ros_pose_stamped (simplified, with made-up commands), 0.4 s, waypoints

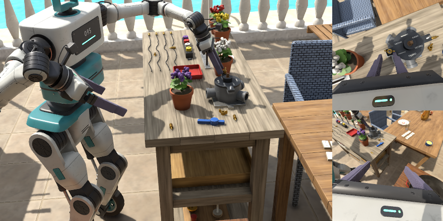R 456 -401 343, 39 64 -66, 81 -58 -9, 128. L 585 374 110, 41 10 -90, 21 -98 -1, 39. Base. Camera 1027 -1329 932, -34 79 -51, 93 36 -5
right_pose: {position: {x: 0.4562, y: -0.4010, z: 0.3428}, orientation: {x: -0.818, y: -0.401, z: -0.345, w: 0.224}}
right_gripper: {position: 0.1280}
left_pose: {position: {x: 0.5853, y: 0.3735, z: 0.1102}, orientation: {x: -0.970, y: -0.104, z: -0.217, w: 0.027}}
left_gripper: {position: 0.0395}
base: {forward: 0.0000, left: 0.0000, turn_left: 0.000}

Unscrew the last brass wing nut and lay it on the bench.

right_pose: {position: {x: 0.4567, y: -0.4012, z: 0.3425}, orientation: {x: -0.818, y: -0.401, z: -0.345, w: 0.224}}
left_pose: {position: {x: 0.6233, y: 0.4079, z: 0.1109}, orientation: {x: -0.970, y: -0.103, z: -0.217, w: 0.025}}
left_gripper: {position: 0.0401}
base: {forward: 0.0002, left: -0.0001, turn_left: 0.000}
